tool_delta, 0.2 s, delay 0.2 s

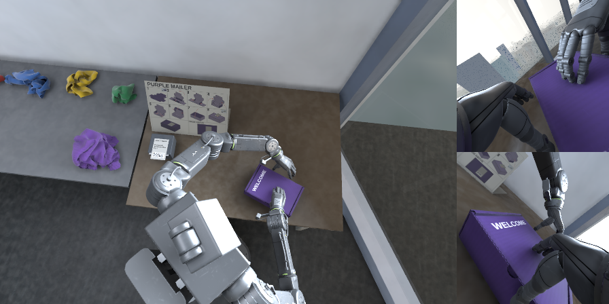R 208 1298 248, 5 98 21, 22 -21 95, 81, tips 13 -11 103, 18 85 105, 4 89 105, -10 90 102, -24 87 86. L 264 1304 379, 3 98 -22, -88 13 46, 81, tips 13 9 104, 18 -86 105, 3 -88 105, -10 -88 102, -23 -87 86. Base. Camera 1374, -1 94 35, 100 1 0

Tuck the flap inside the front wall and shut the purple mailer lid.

R500505477501500500500t500500500i501504499m499496501r500500500l500501500 L488498487t500500501i500498500m500500500r500500500l500500500 B500500500
